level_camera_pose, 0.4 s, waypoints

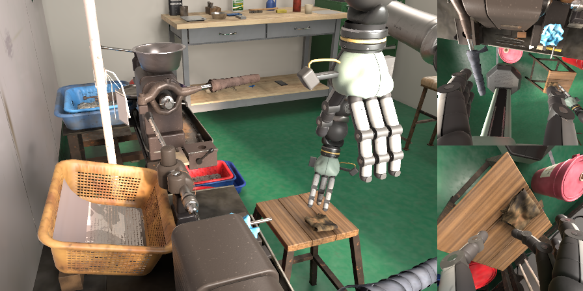R 318 717 1092, -19 95 -27, -30 -31 -90, 41, tips 0 -49 145, 23 83 142, 0 10 147, -23 82 143. L 193 261 544, 0 100 0, -31 0 95, 126, tips 0 76 145, 23 -74 147, 0 -74 147, -23 -74 147. Camera 1342, -1 43 90, 100 2 0
R579679523481595473470469410041t500500500i500500500m500500500r500500500 L548565386500600500469500595126t500500500i500500500m500500500r500500500

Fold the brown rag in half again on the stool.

R580680525483592465499464407041i500499500m500499500r500499500
